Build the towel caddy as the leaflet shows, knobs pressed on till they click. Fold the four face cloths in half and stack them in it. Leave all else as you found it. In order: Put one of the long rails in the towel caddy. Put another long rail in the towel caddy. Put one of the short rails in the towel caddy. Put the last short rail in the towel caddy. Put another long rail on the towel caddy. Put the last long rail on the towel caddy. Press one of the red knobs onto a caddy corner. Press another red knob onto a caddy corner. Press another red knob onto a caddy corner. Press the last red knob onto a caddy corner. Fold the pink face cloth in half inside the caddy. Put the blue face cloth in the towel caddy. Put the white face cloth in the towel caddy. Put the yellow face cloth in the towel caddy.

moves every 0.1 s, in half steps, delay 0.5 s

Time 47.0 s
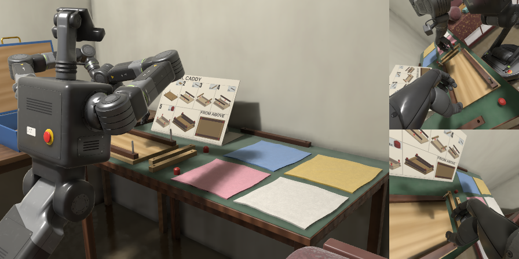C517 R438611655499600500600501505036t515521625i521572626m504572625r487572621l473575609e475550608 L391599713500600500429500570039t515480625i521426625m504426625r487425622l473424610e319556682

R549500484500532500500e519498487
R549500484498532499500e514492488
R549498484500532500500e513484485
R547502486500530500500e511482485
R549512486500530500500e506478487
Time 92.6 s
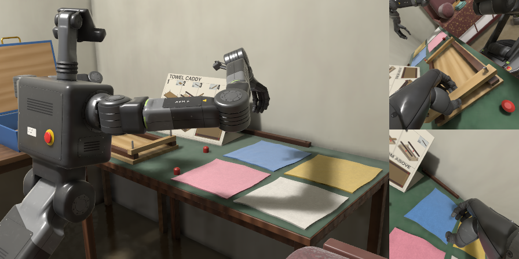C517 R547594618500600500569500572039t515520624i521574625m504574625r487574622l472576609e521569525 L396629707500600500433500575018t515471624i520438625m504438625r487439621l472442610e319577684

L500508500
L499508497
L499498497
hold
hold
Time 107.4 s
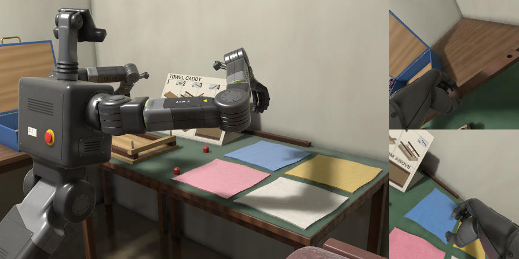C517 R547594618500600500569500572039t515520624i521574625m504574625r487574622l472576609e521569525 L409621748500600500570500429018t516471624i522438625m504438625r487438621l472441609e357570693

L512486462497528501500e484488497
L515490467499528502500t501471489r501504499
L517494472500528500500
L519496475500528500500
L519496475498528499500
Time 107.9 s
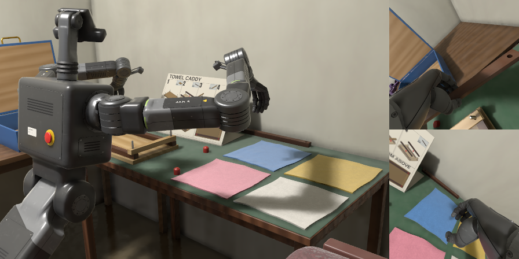C517 R547594618500600500569500572039t515520624i521574625m504574625r487574622l472576609e521569525 L405612735501600500562500421018t516471624i522438625m504438625r487438621l472441609e345568692

L519496475498528499500
L519496475500526500500
L519496475501526498500
L519496475501528498500
L519496475500528500500
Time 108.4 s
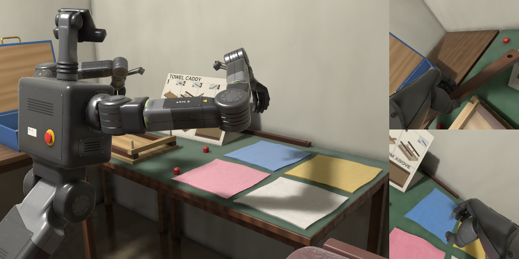C517 R547594618500600500569500572039t515520624i521574625m504574625r487574622l472576609e521569525 L410611727500600500540500408018t516471624i522438625m504438625r488438622l472441609e342566691

L521496475500528500500
L521496475500528500500
L519496475500528500500e496494499
L519496475500528500500e496494499
L519496475499528497500e494494498
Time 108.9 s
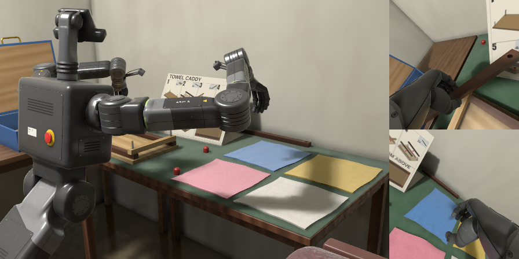C517 R547594618500600500569500572039t515520624i521574625m504574625r487574622l472576609e521569525 L415611721500600500516500401018t516471624i522438625m504438625r488438622l472441609e340566691

L519496475499526497500e498502499
L519496475500526500500e500500500
L519496475500528500500
L519498475500528500500
L521498475500528500500
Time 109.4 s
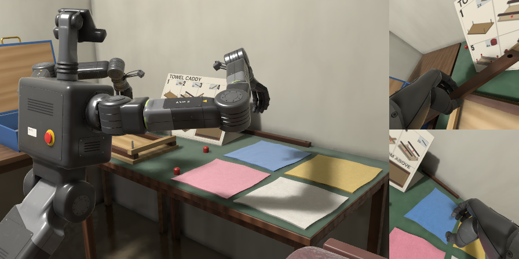C517 R547594618500600500569500572039t515520624i521574625m504574625r487574622l472576609e521569525 L421611715500600500491500400018t516471624i522438625m505438625r488438622l472441609e339566691

L523498474500528500500
L525500474500526500500
L527500475500526500500
L528502478501528498500t500472489m500509496r500505498
L533504477500528500500
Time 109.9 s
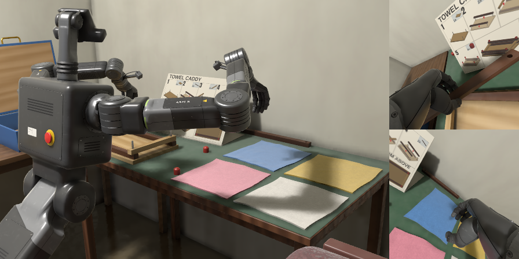C517 R547594618500600500569500572039t515520624i521574625m504574625r487574622l472576609e521569525 L426610708500600500467500405018t516471624i522438625m504438625r488438622l472441609e338566691

L537508476500528500500
L539512477500528500500
L536516480500526500500e524502504
L523520486500516500500
L511520493
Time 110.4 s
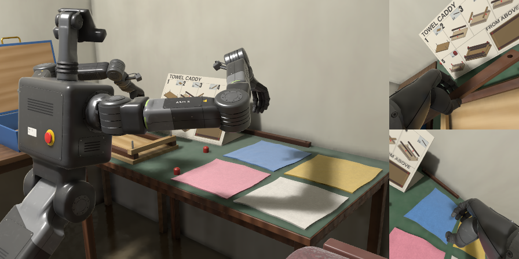C517 R547594618500600500569500572039t515520624i521574625m504574625r487574622l472576609e521569525 L433611703500600500445500416018t516471624i522438625m504438625r488438621l472441609e340567691

L501512498500502500500
L498502499
hold
hold
L498500499
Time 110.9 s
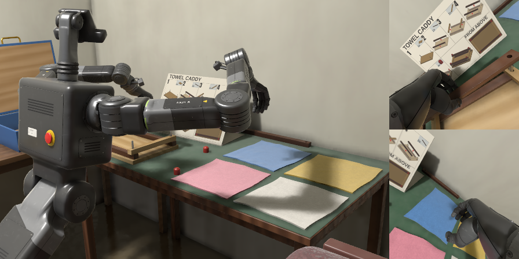C517 R547594618500600500569500572039t515520624i521574625m504574625r487574622l472576609e521570526 L442616698499600500430499429018t516471624i522438625m504438625r488438621l472441609e346568692

L498500499501502498500
L498502499499504497500
L498502499499504497500
L497502501498504499500
hold
hold
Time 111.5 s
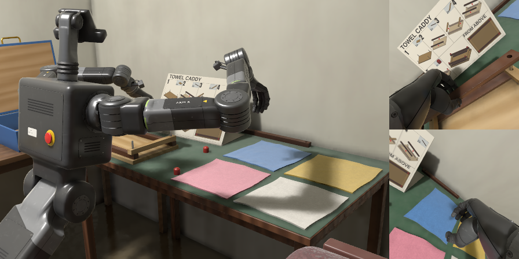C517 R547594618500600500569500572039t515520624i521574625m504574625r487574622l472576609e521570525 L442617698499600500429499429018t516471624i522438625m504438625r488438621l472441609e346569692

hold
hold
L498498499
L498500499
L498504499
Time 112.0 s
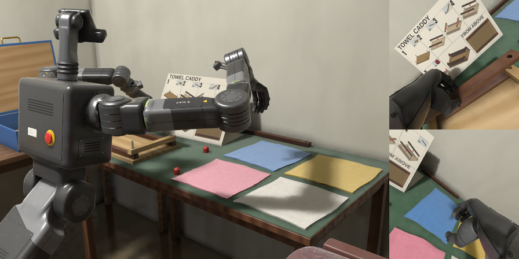C517 R547594618500600500569500572039t515520624i521574625m504574625r487574622l472576609e521570525 L442618698500600499427499432018t516471624i522438625m504438625r488438621l472441609e345570692

L498504499t499472489i498517493r501504499
L498504499
L498504499
L499506497
L499504497
L498506499
L498504499
L498504499
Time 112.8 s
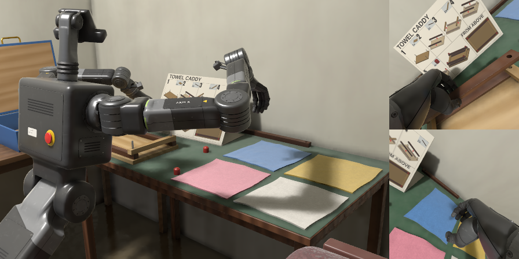C517 R547594618500600500569500572039t515520624i521574625m504574625r487574622l472576609e521570525 L442620698500600499427499431018t515471624i520438625m504438625r488438621l472441609e345570692

L498504499501502498500
L498506499
L498508499
L498508499498500499500
L498510499
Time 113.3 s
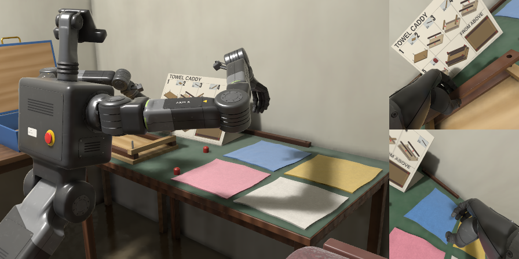C517 R547594618500600500569500572039t515520624i521574625m504574625r487574622l472576609e521570525 L442622698499600499427499431018t515471624i520438625m504438625r488438621l472441609e345571692

L498510499
L498510499
L498508499
L498508499
L498508499
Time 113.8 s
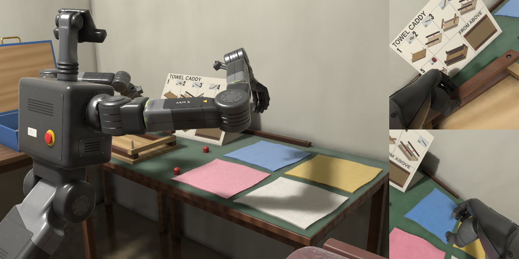C517 R547594618500600500569500572039t515520624i521574625m504574625r487574622l472576609e521570525 L442624698500600499427499432018t515471624i520438625m504438625r488439621l472441609e344572692

L498508499
L498510499
L498498499
L498496499
hold
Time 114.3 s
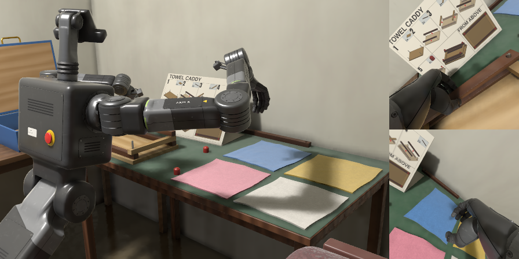C517 R547594618500600500569500572039t515520624i521574625m504574625r487574622l472576609e521570525 L442627698500600498427499432018t515471624i520438625m504438625r488439621l472441609e344574692

hold
hold
hold
Lt499481494i500511496m500506498r500503499
Lt500495499i500503499m500501499r500501500
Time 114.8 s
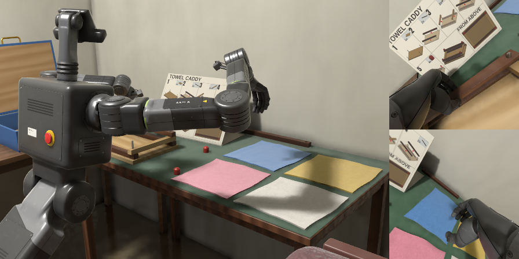C517 R547594618500600500569500572039t515520624i521574625m504574625r487574622l472576609e521570526 L442628698500600498427499432018t515471624i520438625m504438624r488439621l472441609e345574692

Lt500501500i500499500m500499500r500499500l500499500
Lt500501500i500499500m500498500r500498500l500498500
Lt500501500i500498500m500498500r500498500l500497500
Lt500502500i500498500m500498500r500497500l500497500
Lt500506500i500493500m500494500r500492500l500492500
Lt500507499i501492500m500492500r500491500l500487500
Lt500505499l500490500
Lt500502500l501493500
L498494499r499498500
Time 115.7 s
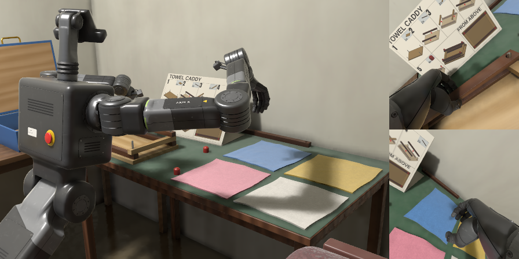C517 R547594618500600500569500572039t515520624i521574625m504574625r487574622l472576609e521570525 L442628698500600498427499432023t515474625i520436625m504436625r488437621l472439609e345574692

L498476499
L498458499t500499500l500499500
L499448497
L499448497
L498450499
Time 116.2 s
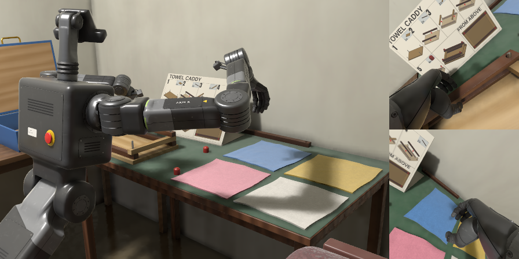C517 R547594618500600500569500572039t515520624i521574625m504574625r487574622l472576609e521570525 L442628698500600498427499432038t515480624i521427625m504428625r488427622l472426609e345574692

L498454499
L498472499
hold
hold
hold
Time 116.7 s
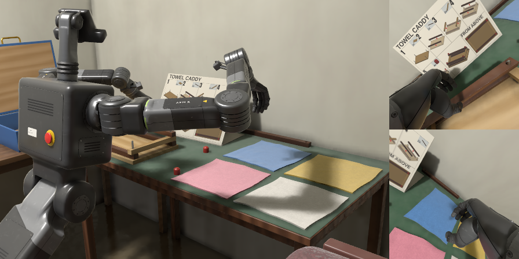C517 R547594618500600500569500572039t515520624i521574625m504574625r487574622l472576609e521570525 L442618698500600498427499432037t515480624i521427625m504427625r487426622l473425609e344571692

Lt500501501i500497501m500499501
Lt500510502i501489502m501492502r501508497l500503500
Lt500521501i502477501m501481502r502526482l503518494
Lt500527499i502475500m502473501r502534461l506533478
Lt500523497i502479497m502474499r502525455l506532460
Lr501508465l502518458
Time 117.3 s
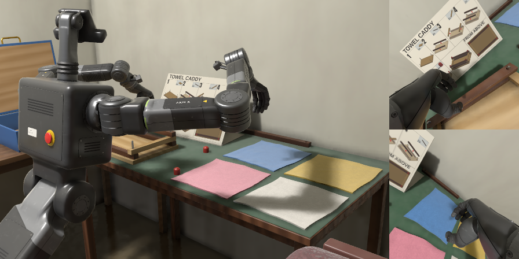C517 R547594618500600500569500572039t515520624i521574625m504574625r487574622l472576609e521570525 L442613698500600498427499432037t515480624i521427625m504427625r487426622l473425609e345569692

Lm501493498r500500482l501504473
Lr500498494
Lt500499500i500502501m500501500r500499497l501499497
L494496506i500504501
L486494517501504498500t500491502i500508502m500506500r500500497l500500498
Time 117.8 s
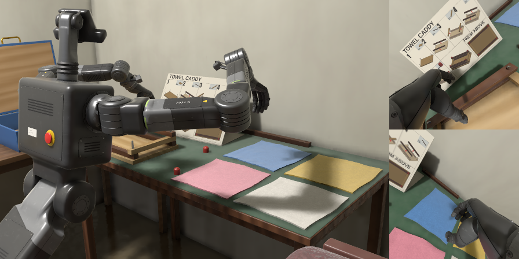C517 R547594618500600500569500572039t515520624i521574625m504574625r487574622l472576609e521570525 L442613698500600498427499432096t515509624i523397625m506397627r490461578l478461579e345569692

L476490530501508498500t500495501i500504500m500503500r500500499l500500499
L470490541500510500500t500496501i500502500m500504500e468494494
L466488546502510501500t500496500i500503500m500505500r500500501
L466486548502510501500t500496500i500504500m500506500
L466486548501510498500t500496500i500504500
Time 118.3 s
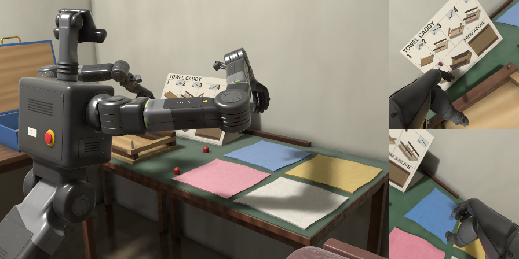C517 R547594618500600500569500572039t515520624i521574625m504574625r487574622l472576609e521570525 L441612699500600498426499432096t515510623i523398625m506395626r490459566l479461560e344569692

L466486548501512498500t500496500i500503500m500505500
L466488546500512500500t500496500i500504500m500505500
L466488546502512501500t500495500i500505500m500506500
L468488548502510501500m500505500
L468486546500510500500t500496500i500504500m500506500
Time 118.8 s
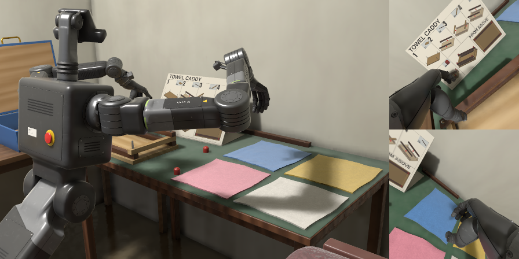C517 R547594618500600500569500572039t515520624i521574625m504574625r487574622l472576609e521569525 L434610710500600499421500439082t515502625i523405626m506403625r490460566l479461559e336568690

L466486546500512500500t500491500i500504500m500505500
L466488546500512500500t500496500i500505500m500506500
L466488546502510501500t500492500i500509500m500505500
L466488546503510499500t500497500i500505500m500505500e496494499
L473488539503510499500i500504500m500505500
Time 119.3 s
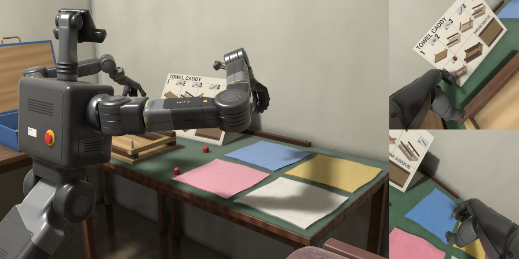C517 R547594618500600500569500572039t515520624i521574625m504574625r487574622l472576609e521570525 L426607723500600500415500447070t515496625i523411626m506411625r490460566l479461559e330569689

L481490527t500497500i500504500m500505500
L489494513500504500500m500504500
Lt500496500
Li500502499m500502499
Lt500500499i500501500m500501500
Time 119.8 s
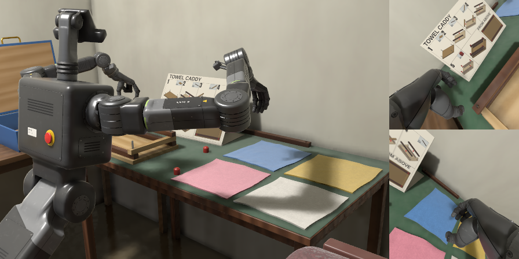C517 R547594618500600500569500572039t515520624i521574625m504574625r487574622l472576609e521570525 L417605735501600500410501456053t515487625i523420626m506419625r490460566l479461559e328570688

Lt500499500
B502500500
B509503500
B521506500
B534510500
B544513500
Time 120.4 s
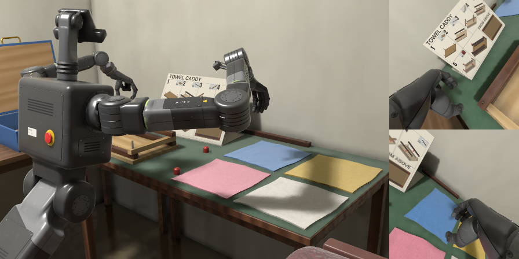C517 R547594618500600500569500572039t515520624i521574625m504574625r487574622l472576609e521569525 L415604738501600500409501459044t515484624i523424625m506424625r490460566l479461559e328569688

B550515500
B553515500
B551515500
B546514500
B537511500
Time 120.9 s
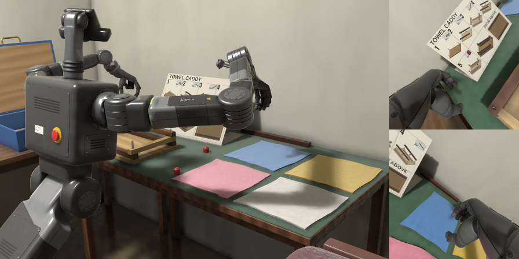C517 R552593627500600500569500572039t515520624i521574625m504574625r487574622l472576609e524570534 L420603747501600501409501459044t515483625i523424626m506424625r490460566l479461559e332569696

B526507500
B513503499
hold
hold
hold
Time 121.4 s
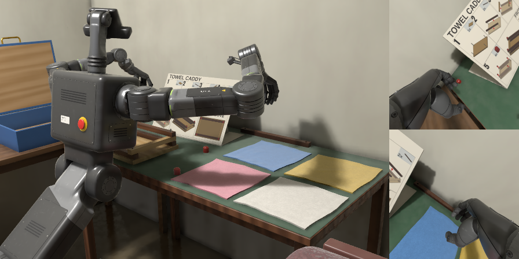C517 R563594654500600499569501572039t515520624i521574625m504574625r487574622l472576609e536570559 L432605774501600500409501459044t515483625i523424626m506424625r490460566l479461559e343569722

hold
hold
L500500500
hold
hold
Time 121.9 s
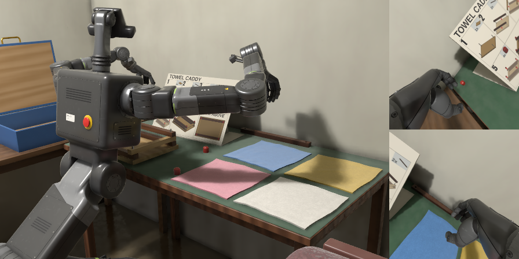C517 R565593657500600500569500572039t515520624i521574625m504574625r487574622l472576609e539569565 L434603777501600501409501459044t515483625i523424626m506424625r490460566l479461559e346569728

hold
hold
R504504508 L509502505
R508512520 L517508512
R515520530503500499500 L527514519
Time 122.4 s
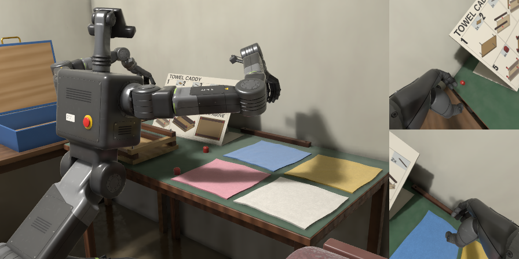C517 R566594658500600500569500572039t515520624i521574625m504574625r487574622l472576609e539570566 L434604778501600500409501459044t515483625i523424626m506424625r490460566l479461559e346569728

R519526538 L534516526
R521528540503500497500 L538516527
R521526540 L538518527
R521526540503500497500 L536518524
R521526540503500497500 L536518524
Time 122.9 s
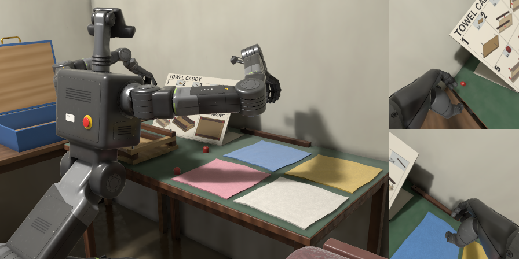C517 R567595661500600500569500572039t515520624i521574625m504574625r487574622l472576609e539570567 L436605780501600500409501459044t515483625i523424626m506424625r490460566l479461559e348570729

R521526540503500497500 L534522524500500500500
R521526540 L533530521t500499500
R521526540503500497500 L531534516
R519528540t500501500 L527538513502500501500i500501500m500501500
R517532537503500497500t500499500 L522540509
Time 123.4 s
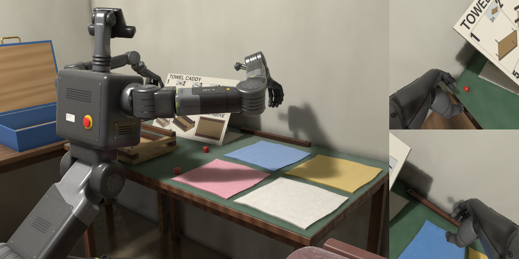C517 R573603672502600502569497572039t515520624i521574625m504574625r487574622l472576609e540572576 L446610787501600500409501459044t515483625i523424626m506424625r490460566l479461559e360571732

R518534535t500500501r500499500l500499500 L517544506t500499500e529514501
R517538531503502499500i500499500m500499500 L516546503i500501500m500501500
R515544526503502499500t500501500 L515544500
R510548520t500505499i500497500 L511534499
R510548516t500502499i500498500m500498500r500499500l500499500 L506522500
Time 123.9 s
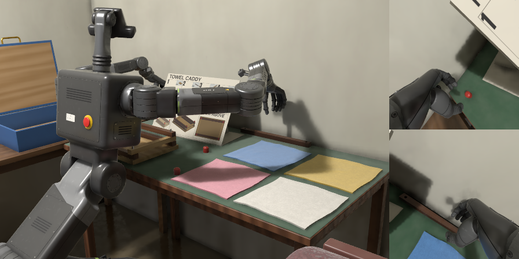C517 R578611683504600503569495572039t515520624i521574625m504574625r487574622l472576609e540575586 L454619792500600500409500459042t515482625i523424626m506425625r490460566l479461559e372575733

R510552514 L505508497
R512556514t500499500m500505501r500499500l500499500
R512548514m500509501r500499500
R513536513m499513502
R511524510m499515502 L503502503
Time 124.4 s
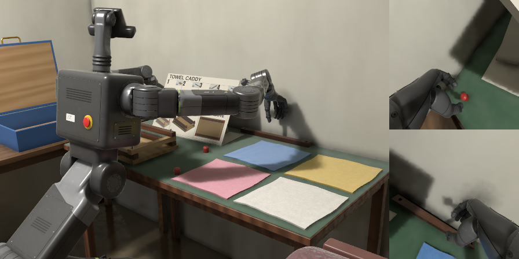C517 R582622690505600505570493571033t515522624i521572625m504569625r487574622l472576609e538580594 L458630793500600500409500459041t516481625i523426626m506426625r490460566l479461559e377579733

Rm499517503
R511516510m500519503
Rm500521502r500502500
Rm500522502
Rm500524502
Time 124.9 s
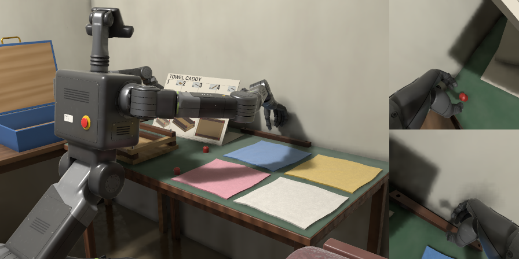C517 R583630691508599508570489570029t515522624i521571625m504560623r487571622l472575609e537585596 L458631792501600500409501459041t516481625i523426626m506426625r490460566l479461559e379580733

Rm501526502
Rm501528501 L509504505
Rm501530501 L512506508
Rm501532500
Rm501532500r500499500 L508506507
hold
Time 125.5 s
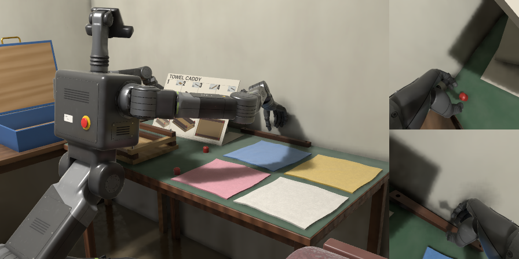C517 R583631691509599509570487570030t515522624i521571625m504562624r487572622l472575609e537585596 L458631792501600500409501459041t516481625i523426626m506426625r490460566l479461559e379580733

hold
R505506504500500500500t500501500m501528500r500499500l500499500
hold
Rm501523499
hold
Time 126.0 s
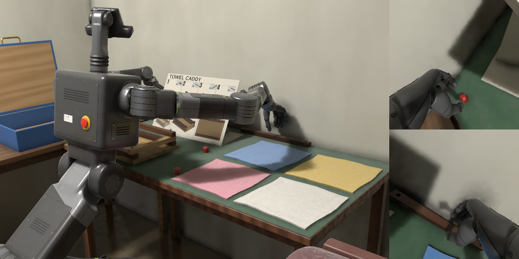C517 R582631691509599509570487570032t515522624i521571625m504566624r487573622l472575609e537586595 L459631793501600500409501459041t516481625i523426626m506426625r490460566l479461559e381581732

Rm501519499
Rm500518499
R510496509 L504504501
R508496507m500517499
R506496506m500516500
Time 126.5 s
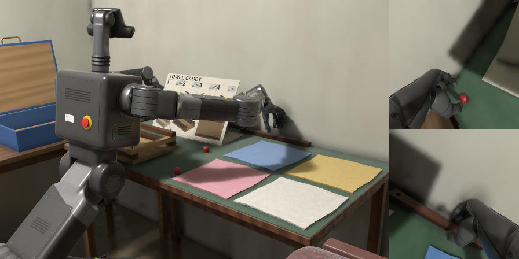C517 R582633690512598512571483568035t515523624i521571625m504574625r487571622l472574609e538587592 L459632793500600500409500459041t516481625i523426626m506426625r490460566l479461559e381581732

R505494504m500515500
R505494504m500513500
R503494503m500511500
R501494503m500510500
R502494501m500508500
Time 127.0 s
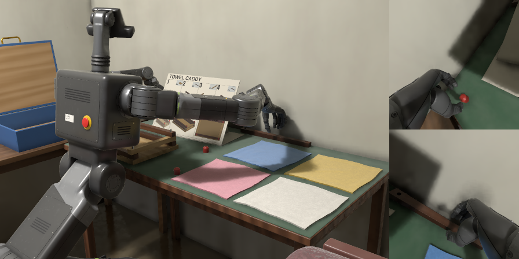C517 R582633690511599512571484569036t515523624i521571625m504575625r487571622l472574609e538586592 L459632793500600500409500459041t516481625i523426626m506426625r490460566l479461559e381581732

R500494500m500506499
R499494497496498505500t500502500i500499500m500501499r500501500
R496494494494498504500t500507499i500497500m500497499
R494494487494496506500t501511498i500494499m500495499
R487494481493496508500t501510498m500495499
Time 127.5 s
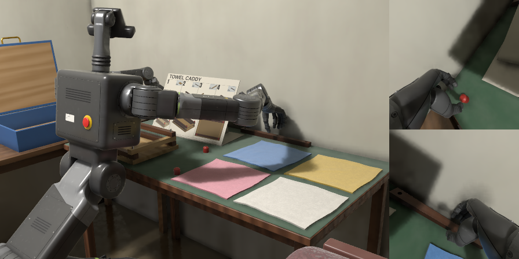C517 R581633690511599511571485569037t515523624i521571625m504578626r487571622l472574609e538586591 L459632794500600500409500459041t516481625i523426626m506426625r490460566l479461559e381581732

R487492475493496508500t500493501i500503500m500496500
R494492473492498506500
R503494472492498506500
R509496473494498506500
R512496475496500507500
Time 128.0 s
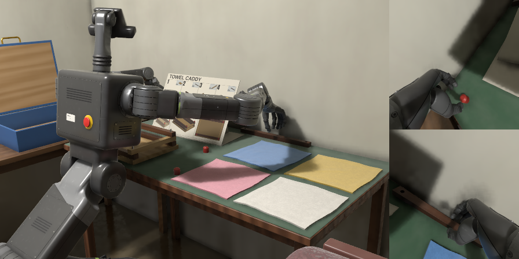C517 R581633689507599508570489571025t516531623i521567625m504575625r487572622l472574609e538585591 L460632794500600500409500459041t516481625i523426626m506426625r490460566l479461559e380581733

R514494475494500506500
R514494477494500504500
R509494484497500503500
R504496489
hold
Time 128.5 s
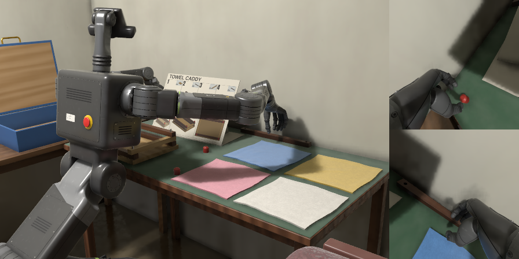C517 R580632682501600502569498573035t515522624i521571625m504572625r487572622l472574609e539584587 L460632794500600500409500459041t516481625i523426626m506426625r490460566l479461559e380580733

R499498497
hold
hold
hold
hold
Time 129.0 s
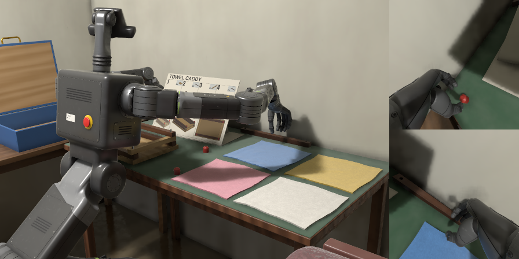C517 R583631677498600499569502572035t515522624i521571625m504572625r487572622l472574609e539583586 L460632794500600500409500459041t516481625i523426626m506426625r490460566l479461559e380580732

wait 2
Rt503501500i501503501
Rt526514498i501516501m500510503r500504501l500501500
Rt547534487i503547491m500533503r499520502l498509499
Rt548553470i504558481m500565489r497541497l493523495
Rt524562457i505550474m500566478r496556485l490539484
Rt495554459i503524483m501546475r497546480l491536480
Rt485532476i502512489m501524481r498527483l495523484
R504494506t492510493i501506495m500511492r499511491
